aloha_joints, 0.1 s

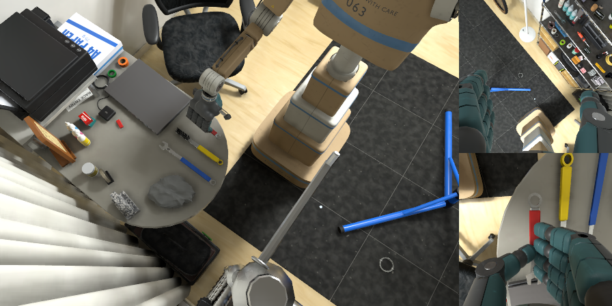R joints 13 15 76 13 -77 5, 521 -346 82, 21 -4 -98, 98 -7 21, 0, tips 0 -12 178, 43 8 183, 14 8 183, -14 8 183, -43 8 183. L joints 28 126 87 -72 102 -37, 367 603 844, 29 30 -91, 80 -60 6, 156, tips 0 97 180, 43 -93 183, 14 -93 183, -14 -93 183, -43 -93 183. Torso joints 691. Camera 948 82 1350, -28 -19 -94, -60 80 2
[0.485, 2.205, 1.515, -1.262, 1.779, -0.647, 1.00, 0.000, 0.097, 0.180, 0.043, -0.093, 0.183, 0.014, -0.093, 0.183, -0.014, -0.093, 0.183, -0.043, -0.093, 0.183, 0.230, 0.267, 1.324, 0.231, -1.340, 0.085, 0.00, 0.000, -0.012, 0.178, 0.043, 0.008, 0.183, 0.014, 0.008, 0.183, -0.014, 0.008, 0.183, -0.043, 0.008, 0.183, 0.691]

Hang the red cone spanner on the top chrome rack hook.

[0.480, 2.208, 1.514, -1.260, 1.774, -0.647, 1.00, 0.000, 0.097, 0.180, 0.043, -0.093, 0.183, 0.014, -0.093, 0.183, -0.014, -0.093, 0.183, -0.043, -0.093, 0.183, 0.122, 0.257, 1.538, 0.183, -1.319, 0.112, 0.00, 0.000, 0.004, 0.170, 0.043, 0.001, 0.180, 0.014, 0.001, 0.180, -0.014, 0.001, 0.180, -0.043, 0.001, 0.180, 0.692]
